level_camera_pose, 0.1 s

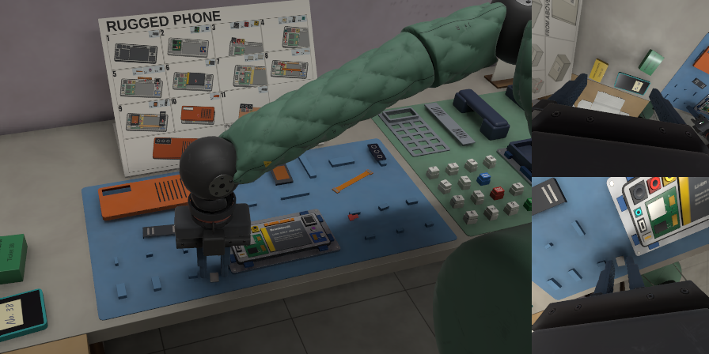R -54 721 638, 0 100 0, 99 0 11, 22. L -490 508 589, 0 100 0, 88 0 47, 110. Camera 1506, 3 64 77, 100 -4 0
R487680410500600500599500511022 L378627397500600500588500547110

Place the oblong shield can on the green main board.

R486681410 L377627397
